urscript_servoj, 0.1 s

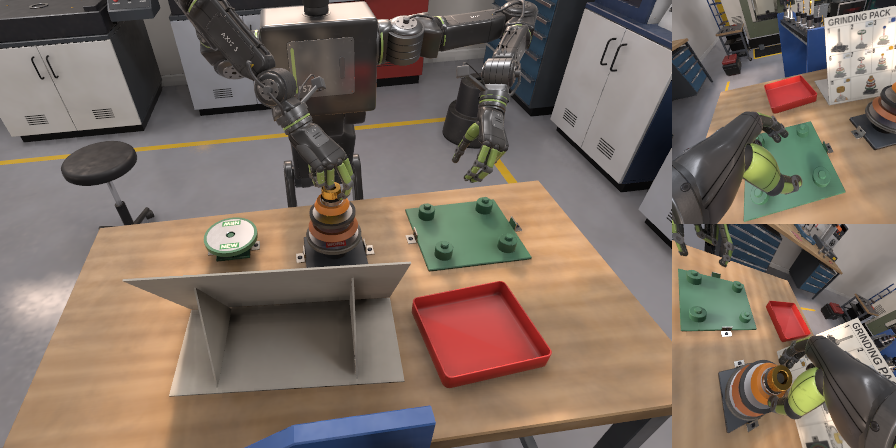R joints 144 13 -147 115 116 -11 29, 444 -20 197, -1 0 -100, 70 71 0, 51, tips 15 14 124, 24 79 125, 6 81 126, -10 41 66, -21 39 60. L joints 74 100 -79 134 80 -40 54, 371 296 160, 4 -47 -88, -100 -10 1, 62, tips 15 -8 125, 24 -85 125, 6 -85 125, -10 -40 66, -21 -39 60. Torso joints 464. Base. Camera 1166 -71 723, -75 6 -66, 12 99 -4
servoj([2.5049, 0.2270, -2.5578, 2.0013, 2.0162, -0.1881, 0.5137]) # right
rq_move(119) # right
set_thumb([0.015, 0.014, 0.124]) # right
set_index([0.024, 0.079, 0.125]) # right
set_middle([0.006, 0.081, 0.126]) # right
set_ring([-0.010, 0.041, 0.066]) # right
set_little([-0.021, 0.039, 0.060]) # right
servoj([1.2882, 1.7510, -1.3821, 2.3415, 1.3981, -0.6966, 0.9364]) # left
rq_move(91) # left
set_thumb([0.015, -0.008, 0.125]) # left
set_index([0.024, -0.085, 0.125]) # left
set_middle([0.006, -0.085, 0.125]) # left
set_ring([-0.010, -0.040, 0.066]) # left
set_little([-0.021, -0.039, 0.060]) # left
set_torso([0.464])
set_base([0.000, 0.000, 0.0000])

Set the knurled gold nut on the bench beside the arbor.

servoj([2.5398, 0.1736, -2.5689, 2.0254, 1.7011, -0.2067, 0.9840]) # right
set_index([0.023, 0.079, 0.125]) # right
set_middle([0.006, 0.081, 0.125]) # right
servoj([1.2888, 1.7521, -1.3811, 2.3427, 1.3996, -0.6972, 0.9356]) # left
set_thumb([0.015, -0.008, 0.124]) # left
set_index([0.024, -0.084, 0.125]) # left
set_ring([-0.010, -0.040, 0.067]) # left
